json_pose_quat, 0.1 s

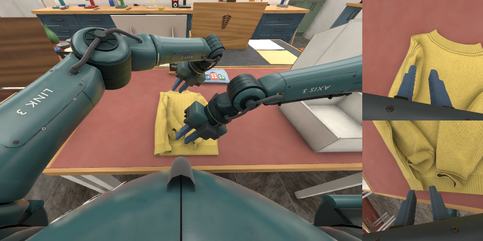R 315 -7 63, -1 60 -80, -8 -80 -60, 24. L 563 14 74, 19 54 -82, 19 -84 -50, 23. Base. Head 0 49. Camera 108 -1 381, 66 0 -75, 0 -100 0
{"right": {"position": [0.315, -0.007, 0.063], "rotation": [0.317, -0.948, 0.038, 0.017], "gripper": 0.024}, "left": {"position": [0.563, 0.014, 0.074], "rotation": [0.273, -0.952, -0.067, -0.120], "gripper": 0.023}, "base": [0.000, 0.000, 0.000], "head": [0.000, 0.851]}

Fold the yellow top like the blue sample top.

{"right": {"position": [0.316, -0.023, 0.089], "rotation": [0.260, -0.965, 0.029, 0.014], "gripper": 0.026}, "left": {"position": [0.556, 0.016, 0.101], "rotation": [0.208, -0.971, -0.058, -0.102], "gripper": 0.025}}
